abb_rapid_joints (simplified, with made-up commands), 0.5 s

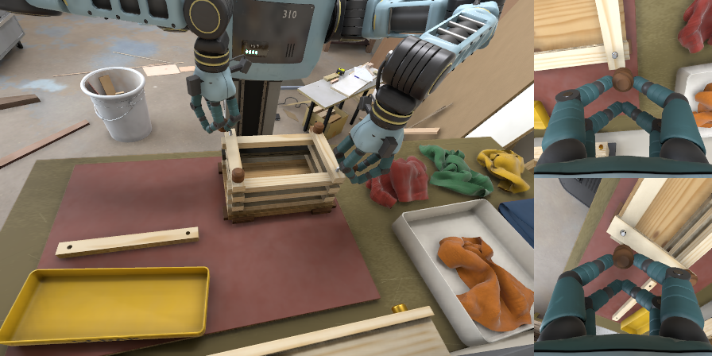R joints 114 55 -97 132 -71 90 -139, 337 -153 192, 0 1 -100, 81 58 0, 20, tips 18 -17 131, 19 18 131, -19 4 127, -19 -7 127. L joints 114 32 -107 92 -70 85 140, 491 121 187, 0 0 -100, 10 99 0, 20, tips 18 18 131, 19 -18 131, -19 -6 127, -19 5 127. Torso joints 663. Base. Camera 790 -162 551, -62 20 -76, 17 98 12
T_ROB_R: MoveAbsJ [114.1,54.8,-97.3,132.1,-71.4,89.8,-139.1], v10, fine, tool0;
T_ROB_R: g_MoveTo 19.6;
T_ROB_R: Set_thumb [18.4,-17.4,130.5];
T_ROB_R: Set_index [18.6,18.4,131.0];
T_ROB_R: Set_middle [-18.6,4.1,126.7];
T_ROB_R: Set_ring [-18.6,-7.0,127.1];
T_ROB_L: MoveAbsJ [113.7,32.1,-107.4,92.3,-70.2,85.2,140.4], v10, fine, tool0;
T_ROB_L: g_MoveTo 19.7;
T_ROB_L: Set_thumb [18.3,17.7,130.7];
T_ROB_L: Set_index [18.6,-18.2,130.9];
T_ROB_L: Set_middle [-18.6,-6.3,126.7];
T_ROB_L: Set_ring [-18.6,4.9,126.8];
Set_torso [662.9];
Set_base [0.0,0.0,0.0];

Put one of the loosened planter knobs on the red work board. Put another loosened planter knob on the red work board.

T_ROB_R: MoveAbsJ [117.7,69.8,-103.0,127.0,-74.9,94.9,-94.8], v200, fine, tool0;
T_ROB_R: g_MoveTo 4.9;
T_ROB_R: Set_thumb [18.5,-1.5,124.0];
T_ROB_R: Set_index [18.6,-6.6,119.2];
T_ROB_R: Set_middle [-18.6,-7.7,120.5];
T_ROB_R: Set_ring [-18.6,5.6,120.2];
T_ROB_L: MoveAbsJ [102.5,26.8,-107.5,77.8,-76.7,80.9,98.0], v200, fine, tool0;
T_ROB_L: g_MoveTo 4.9;
T_ROB_L: Set_thumb [18.4,1.1,124.1];
T_ROB_L: Set_index [18.6,6.0,119.9];
T_ROB_L: Set_middle [-18.6,4.6,120.8];
T_ROB_L: Set_ring [-18.6,-6.0,121.3];
Set_base [0.1,-0.1,0.0];
